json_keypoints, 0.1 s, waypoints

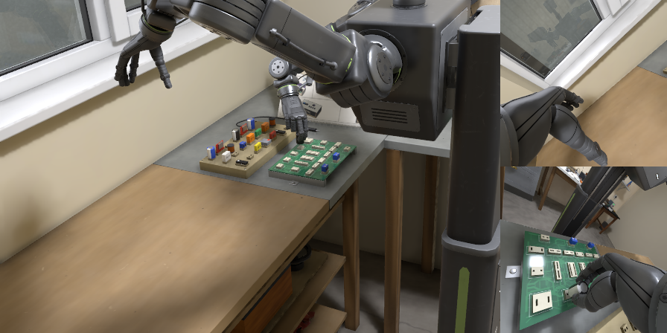R 458 -297 65, 0 0 -100, -70 71 0, 17, tips 12 23 104, 20 52 106, 5 53 105, -8 36 47, -18 35 43. L 502 266 416, 0 0 -100, -100 0 0, 81, tips 13 10 103, 18 -89 104, 3 -90 105, -11 -90 102, -24 -88 86. Base. Camera -308 1170 796, 49 -75 -44, -86 -51 -9
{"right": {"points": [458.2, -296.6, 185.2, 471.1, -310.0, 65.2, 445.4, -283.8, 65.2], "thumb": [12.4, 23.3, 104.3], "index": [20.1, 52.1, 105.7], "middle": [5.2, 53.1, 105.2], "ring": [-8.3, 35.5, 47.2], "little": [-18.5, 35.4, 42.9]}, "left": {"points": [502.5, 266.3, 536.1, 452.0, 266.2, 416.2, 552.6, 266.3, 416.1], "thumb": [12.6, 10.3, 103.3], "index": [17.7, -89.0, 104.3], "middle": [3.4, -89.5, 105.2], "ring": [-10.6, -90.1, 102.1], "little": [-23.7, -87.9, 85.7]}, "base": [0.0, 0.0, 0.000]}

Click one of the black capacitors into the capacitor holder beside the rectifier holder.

{"right": {"points": [458.7, -295.9, 179.6, 465.8, -305.3, 59.7, 450.5, -289.1, 59.6], "thumb": [13.5, 33.7, 102.2], "index": [18.8, 45.9, 103.8], "middle": [5.1, 49.1, 103.7], "ring": [-8.3, 35.6, 47.0], "little": [-18.0, 34.5, 42.8]}, "left": {"points": [502.6, 266.5, 536.0, 452.2, 266.3, 416.1, 552.8, 266.4, 416.0]}, "base": [0.1, 0.4, 0.000]}
